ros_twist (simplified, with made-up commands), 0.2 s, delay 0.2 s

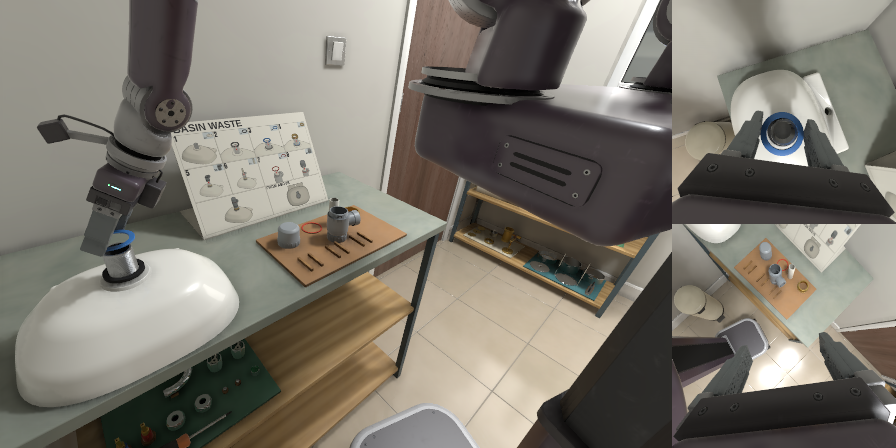R 318 -138 419, 26 35 -90, 94 -31 15, 94. L 312 597 190, 7 50 -86, 98 -20 -4, 57. Camera -181 443 458, 78 -37 -50, -39 -92 6

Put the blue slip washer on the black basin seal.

right_twist: {linear: {x: 0.000, y: 0.000, z: 0.000}, angular: {x: 0.00, y: 0.00, z: 0.00}}
right_gripper: {position: 0.094}
left_twist: {linear: {x: 0.006, y: -0.002, z: -0.016}, angular: {x: 0.00, y: 0.00, z: 0.00}}
left_gripper: {position: 0.049}
